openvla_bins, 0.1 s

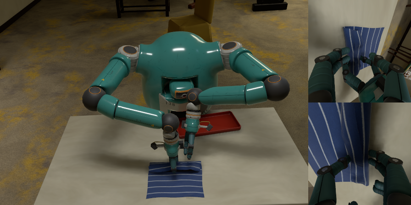R 83 262 1203, 11 80 59, 2 -60 80, 38, tips 0 -27 145, 12 28 147, -12 28 147. L 142 209 1182, -10 99 8, -6 8 -100, 46, tips 0 32 145, 12 -31 147, -12 -31 147. Base. Camera 1721, -6 -83 -56

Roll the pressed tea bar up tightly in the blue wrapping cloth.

128 128 127 141 127 128 46 128 128 128 128 128 128 128 128 128 127 128 129 123 128 129 92 128 128 128 128 128 128 128 128 128 128 128 128
